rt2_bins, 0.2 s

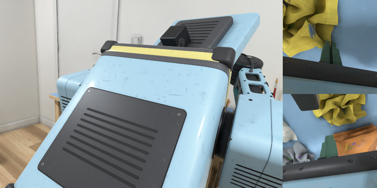R 587 65 910, 17 0 -98, 98 1 17, 0. L 605 227 812, 4 -3 -100, -86 52 -5, 3. Base. Camera -307 -187 1058, 85 48 -23, 51 -86 9

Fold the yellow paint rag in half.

0 128 128 128 128 128 128 255 128 128 123 127 127 128 239 128 128 128
